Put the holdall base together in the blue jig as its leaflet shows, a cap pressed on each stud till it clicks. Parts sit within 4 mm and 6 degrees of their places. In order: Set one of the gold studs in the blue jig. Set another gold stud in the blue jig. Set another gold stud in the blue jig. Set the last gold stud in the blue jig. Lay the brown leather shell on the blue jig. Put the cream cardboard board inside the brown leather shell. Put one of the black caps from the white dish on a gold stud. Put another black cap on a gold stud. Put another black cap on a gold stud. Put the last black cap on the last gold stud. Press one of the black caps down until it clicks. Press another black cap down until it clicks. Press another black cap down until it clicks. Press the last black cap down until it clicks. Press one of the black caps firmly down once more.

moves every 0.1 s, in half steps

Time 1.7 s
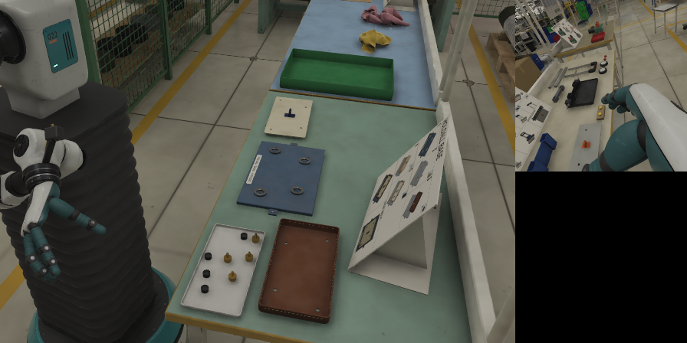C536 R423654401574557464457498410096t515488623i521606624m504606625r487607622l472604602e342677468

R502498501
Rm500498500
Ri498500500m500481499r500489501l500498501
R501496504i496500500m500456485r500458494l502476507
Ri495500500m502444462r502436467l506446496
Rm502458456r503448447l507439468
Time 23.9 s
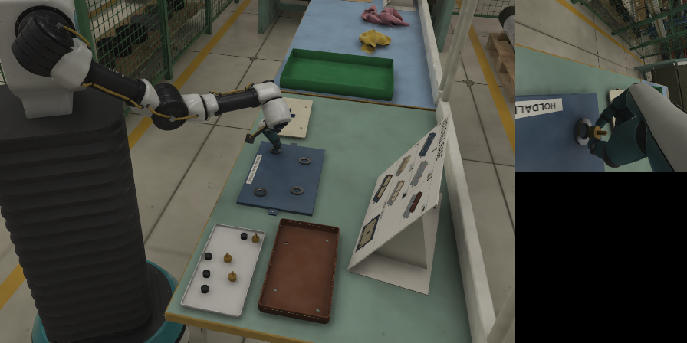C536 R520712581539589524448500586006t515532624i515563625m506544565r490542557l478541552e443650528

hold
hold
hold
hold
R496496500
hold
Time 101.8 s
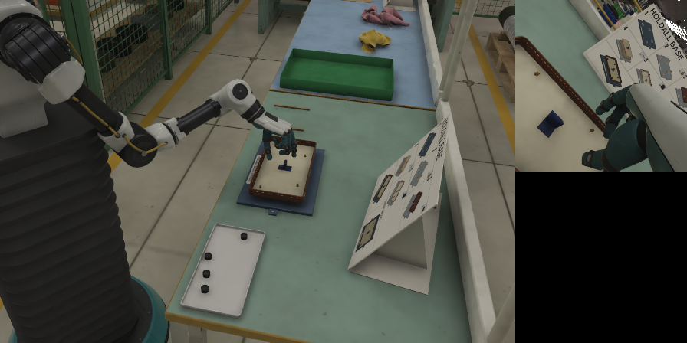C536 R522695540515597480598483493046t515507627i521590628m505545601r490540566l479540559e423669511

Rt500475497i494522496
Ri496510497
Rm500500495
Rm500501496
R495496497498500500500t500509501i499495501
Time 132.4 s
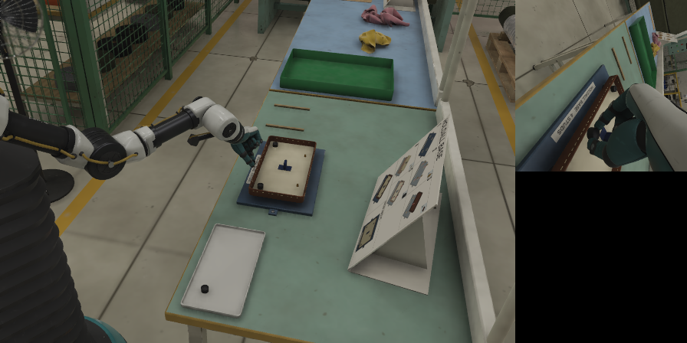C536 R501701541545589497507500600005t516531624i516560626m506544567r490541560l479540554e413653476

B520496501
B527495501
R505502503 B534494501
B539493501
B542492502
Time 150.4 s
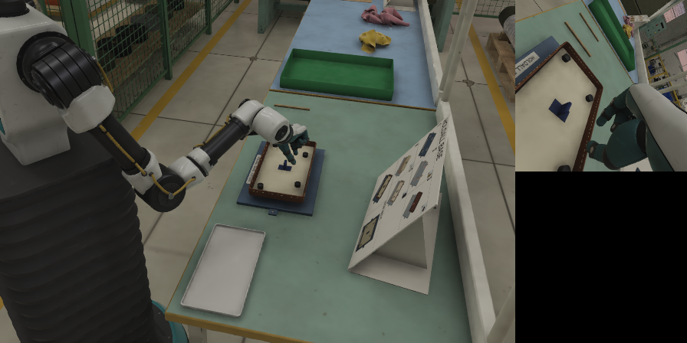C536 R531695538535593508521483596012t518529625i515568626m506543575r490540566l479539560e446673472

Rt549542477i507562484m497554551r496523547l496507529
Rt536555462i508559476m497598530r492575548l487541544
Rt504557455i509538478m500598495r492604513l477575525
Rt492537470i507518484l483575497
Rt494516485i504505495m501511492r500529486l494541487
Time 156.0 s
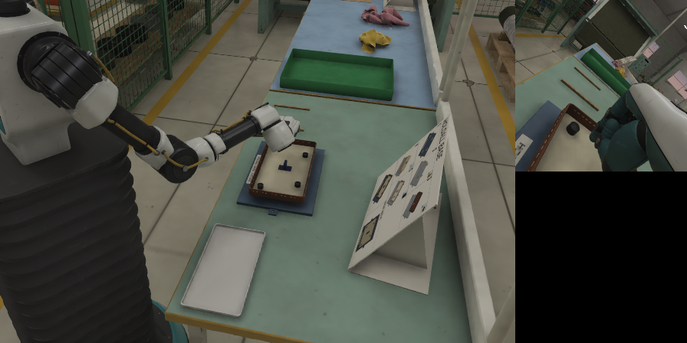C536 R527704575516588545515453587000t521544580i519539621m506543575r490540566l478538560e452665488

R585490453500540500500i499506503
R570510463500534500500i499504502
R553520473500526498500i499503501
R526514485500514498500i499502501
R509504495
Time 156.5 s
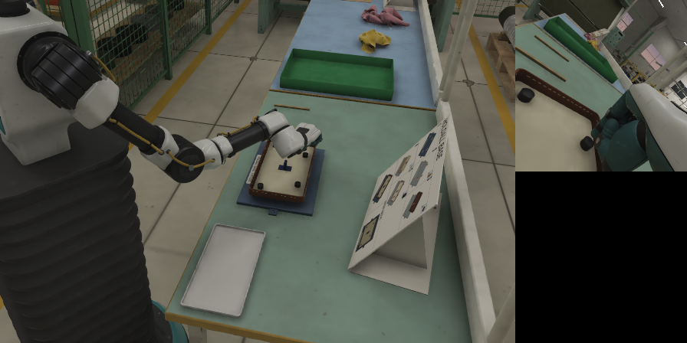C536 R543706566526588540535453581000t521544580i517546624m506543575r490540566l478538560e456663487

hold
hold
R496496501
R496502499
R496510497
R495516495
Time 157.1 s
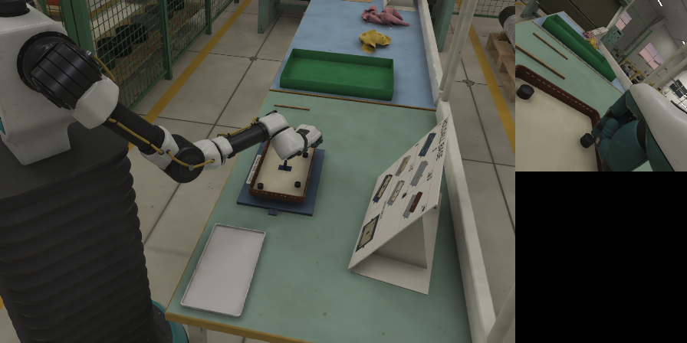C536 R544707566527588540536453581000t521544580i517548624m506543575r490540566l478538560e456663487

R496516497
R496516497
R495518495498500500500i500499500
R495524493
R495528493
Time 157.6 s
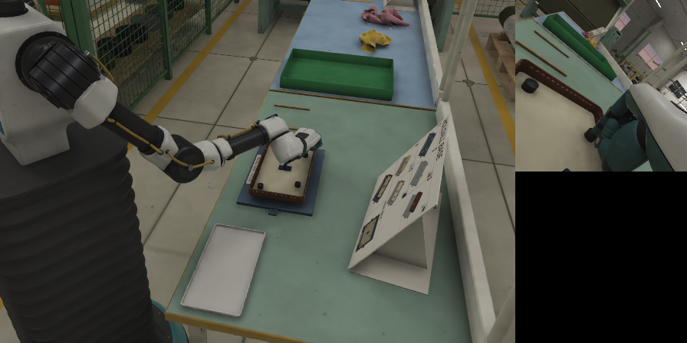C536 R543709565528587540535452580000t521544580i517550625m506543575r490540566l478538560e456663486

R495532493
Ri501496499
hold
Ri501495498
R496530497i501493498
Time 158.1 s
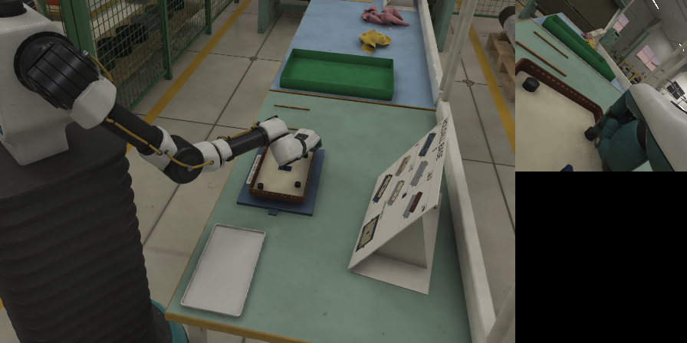C536 R543709565528587541535451580000t521544580i517552626m506543575r490540566l478538560e457663486

hold
R496532497i501494498
Ri501491497
R496534497i501491497
hold
Ri502489496
Ri502488496
hold
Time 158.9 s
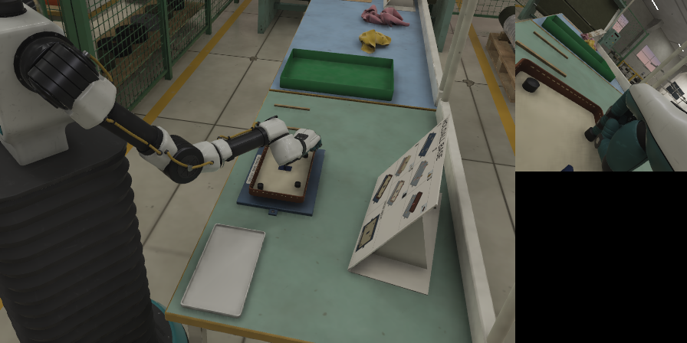C536 R543709565528586542535450579000t521544580i517551626m506543575r490540566l478538560e457663486

R495524495i502488495
R495506495i502487495
R493490493
R489480489i502488495
R472470471i502489496
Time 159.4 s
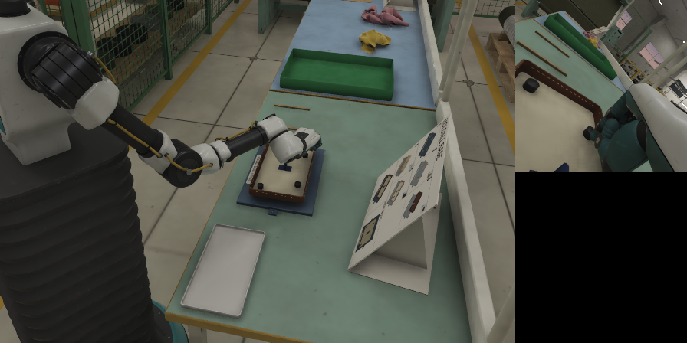C536 R543708564527588539536453581000t521544580i518541622m506543575r490540566l478538560e455664485

R449462448i500499500
R430466424i499505502
R420478413i499504502
R416492410i499504502
R416498410i499504502
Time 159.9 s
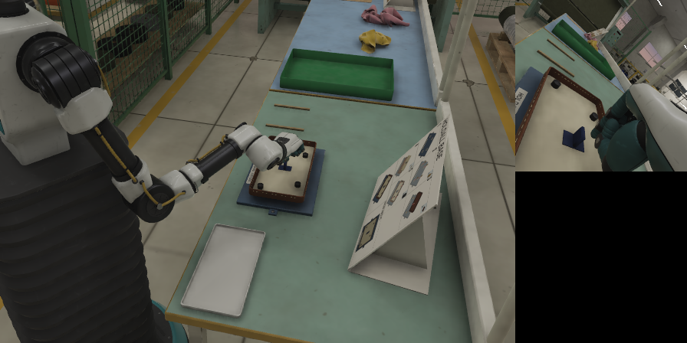C536 R528702547527588539536453581000t521544580i518545624m506543575r490540566l478538560e440676466

R416500412
R418500410i500502501
R423506419
R437516435
R458520459
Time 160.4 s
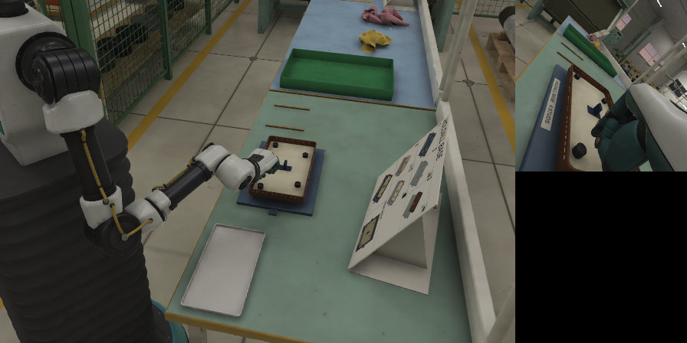C536 R509704527527588539535453581000t521544580i518547624m506543575r490540566l478538560e425678441

R481514480
R496504497
R500500502
hold
hold
hold
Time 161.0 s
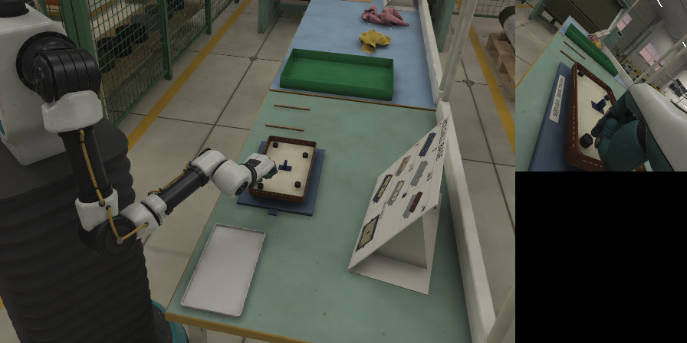C536 R507706524527588539535453581000t521544580i518547624m506543575r490540566l478538560e424678438

R500506500
R500516498
R500520498
R500518498
R498518496
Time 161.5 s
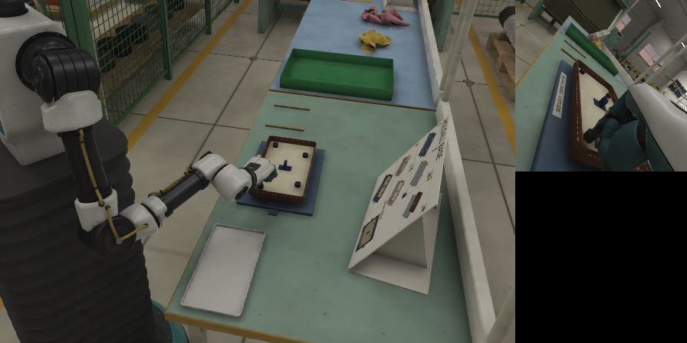C536 R507709524527587540535452580000t521544580i518548625m506543575r490540566l478538560e424678438

R495524495
R495530495
R497532494498500502500i500498499
R498532496
R499532496i500497499
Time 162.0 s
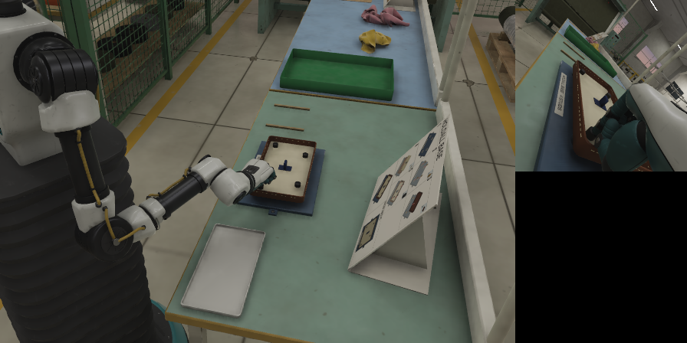C536 R507709523528586542535450579000t521544580i517551625m506543575r490540566l478538560e423677436

Ri500495499
hold
hold
R500514500
R502498500i501491497
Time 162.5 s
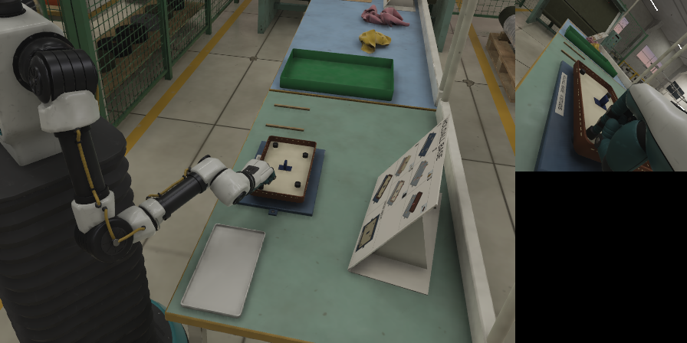C536 R506709523528587542535451580000t521544580i516554626m506543575r490540566l478538560e423677436

R508486501494502503500i502489497
R519474504i502489496
R548464510498504500500
R577462516500508500500i500499500
R601474519500510500500i500501501
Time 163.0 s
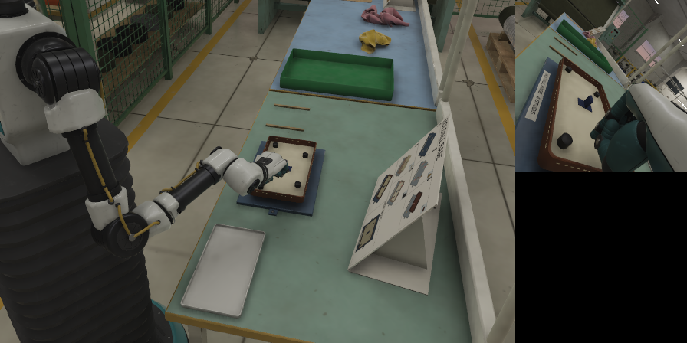C536 R517703524528588539538452579000t521544580i518544623m506543575r490540566l478538560e430677438

R605492521498510500500
R589508517498508498500i500502501
R564518514500506498500i499504501
R533516506500504498500i499503501
hold
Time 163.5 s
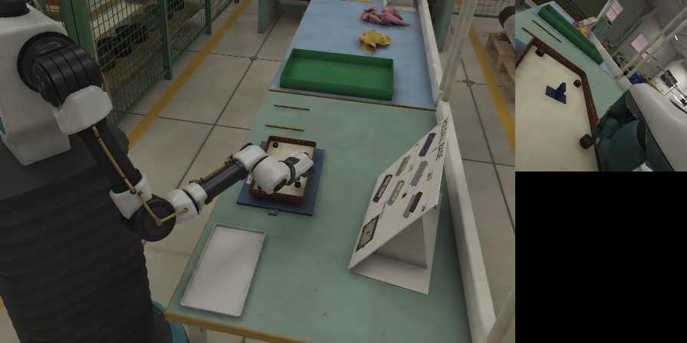C536 R535706527530588537542453577000t521544580i517548624m506543575r490540566l478538560e443674448

R498498500
hold
hold
R498506498
R495514495
